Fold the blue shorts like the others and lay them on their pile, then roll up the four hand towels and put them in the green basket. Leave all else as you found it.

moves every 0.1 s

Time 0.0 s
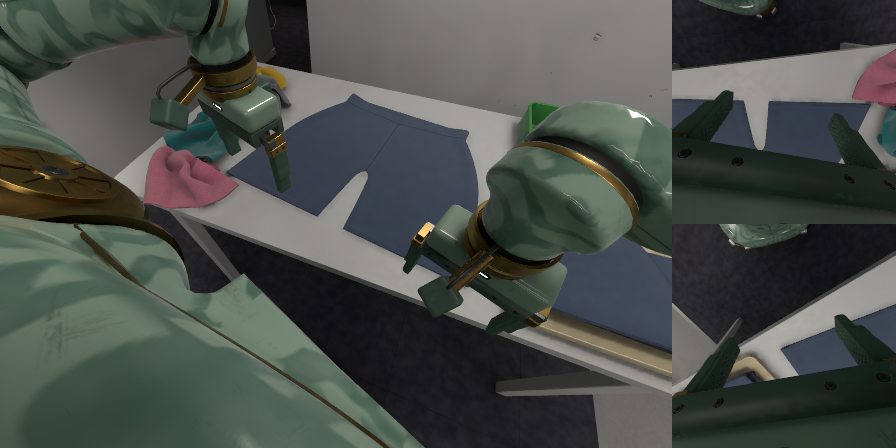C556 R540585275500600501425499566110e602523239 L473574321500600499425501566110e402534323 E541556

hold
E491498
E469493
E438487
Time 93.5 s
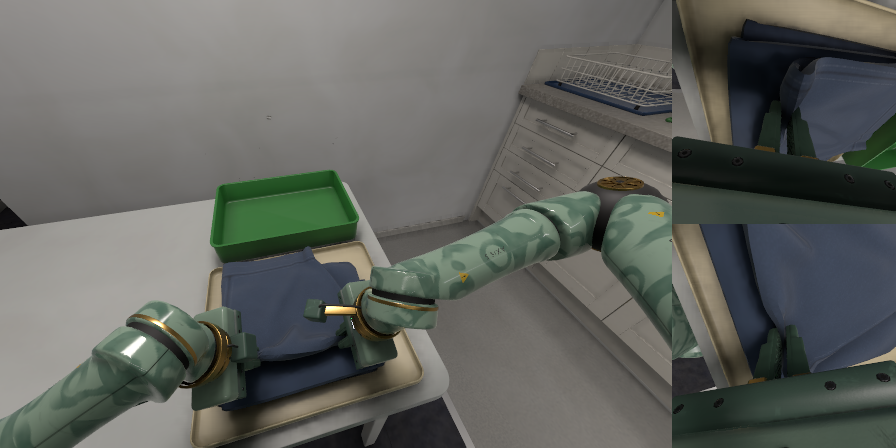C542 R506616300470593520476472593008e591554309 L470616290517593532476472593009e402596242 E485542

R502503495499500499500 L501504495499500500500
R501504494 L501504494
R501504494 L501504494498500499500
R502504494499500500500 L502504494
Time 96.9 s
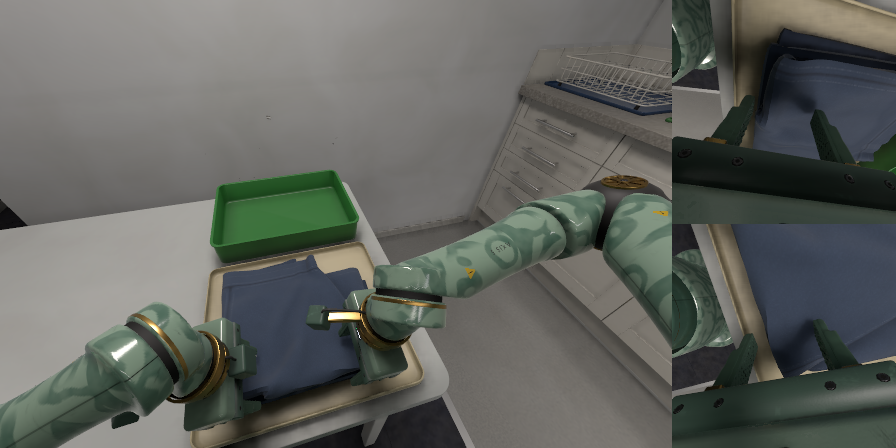C542 R509614291475597507476487596065e591554309 L471614282518597519475486596066e400592245 E485542

R506484495487499494500 L496484493485500498500
R507483497491496495500 L495483495488498500500
R508484499496493495500 L494484498493495502500
R509485503499491496500 L492485500496494503500
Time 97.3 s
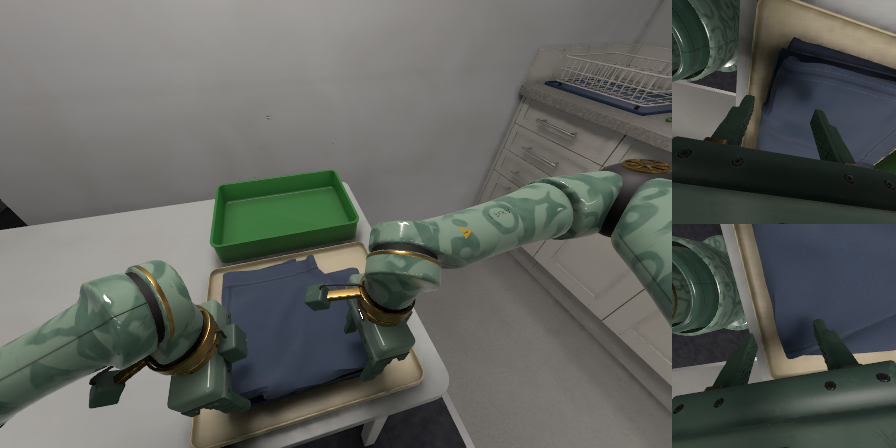C542 R512607291483598495468499595065e591548310 L468608280517598505471500596066e396581253 E485542

R510486505501490496500 L490485501497493503500e494481509
R511486507502489496500 L488485502498492504500
R512485508502488496500 L487485502498493504500
R513485510502489496500 L485485502498493504500
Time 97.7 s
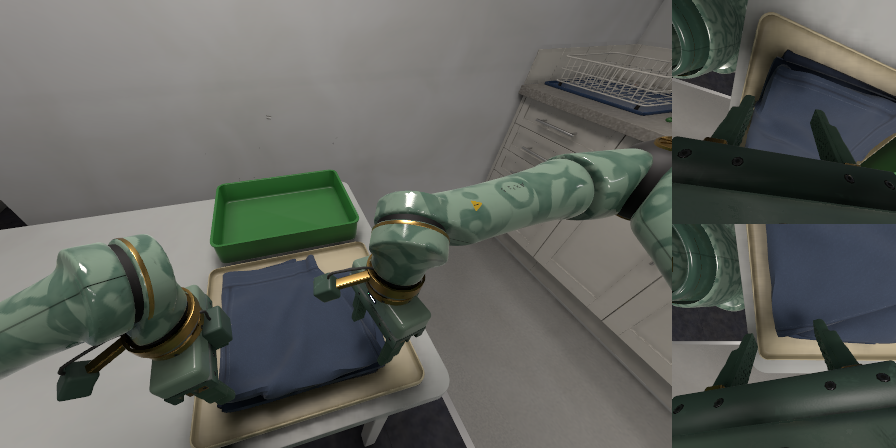C542 R517601294489599495453499588065e593541309 L463601281511599504461501592066e393572256 E485542

R514485512503489496500 L483485503498493504500
R515485515503489496500 L482485505498493504500
R517485516502489495500 L481485505498492504500
R517485518502489495500 L480484506498492504500
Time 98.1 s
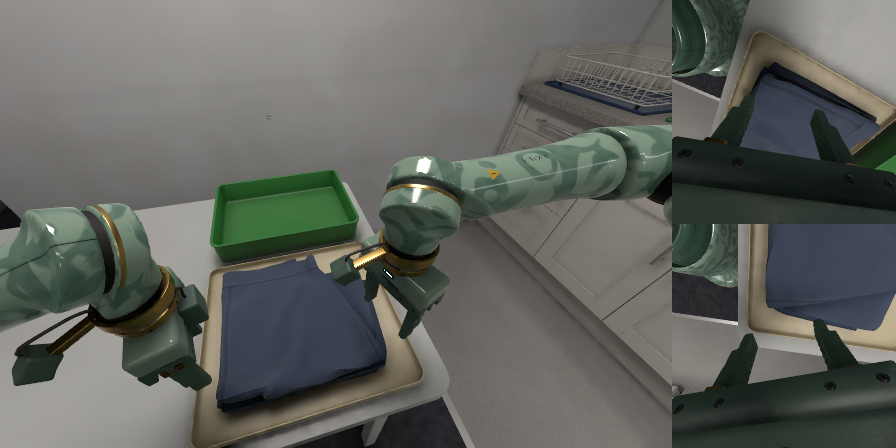C542 R524595300496600498439499579065e597534307 L455595283504600502450501587066e389562256 E485542

R517485518502489496500 L479484507498493504500
R514488515502492497500 L482488506499495504500
R510492510501494498500 L487492504499496503500
R506495505 L494495502
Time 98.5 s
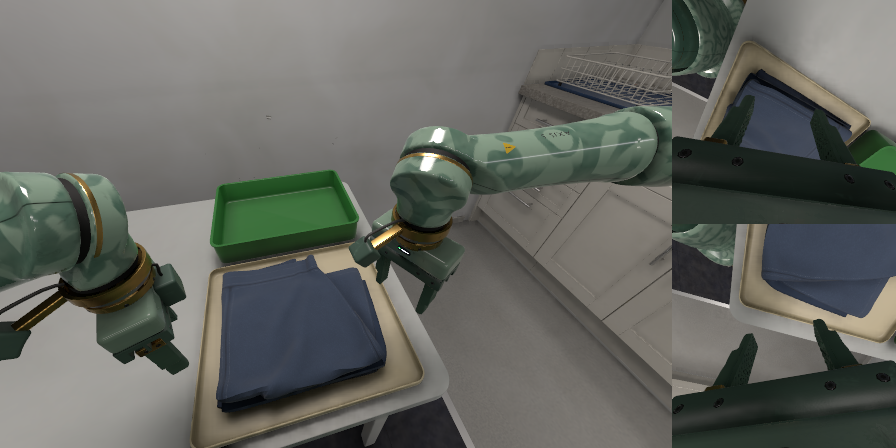C542 R529590306500600499430500572065e601530304 L448590286500600500444500583066e385554255 E485542

hold
hold
hold
R500500500 B500501500
B501506501
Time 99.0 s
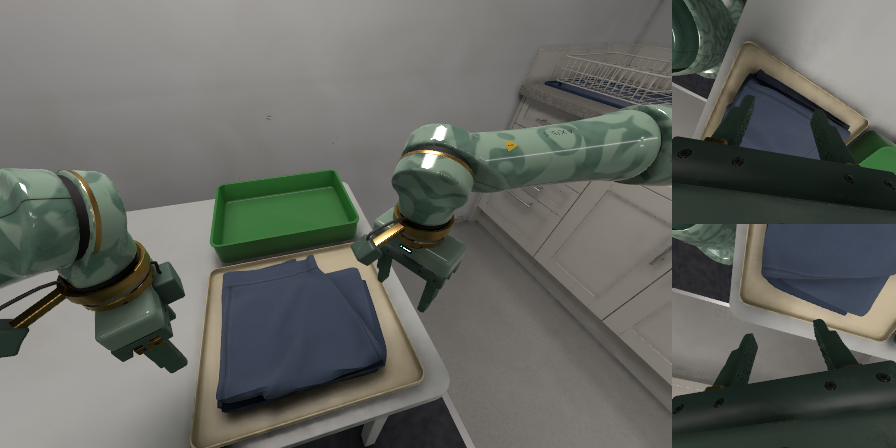C542 R529590306500600499430500572065e601529304 L448590286500600500444500583066e385553255 E485542

B501512502
B502518503
B502525503
B503531504
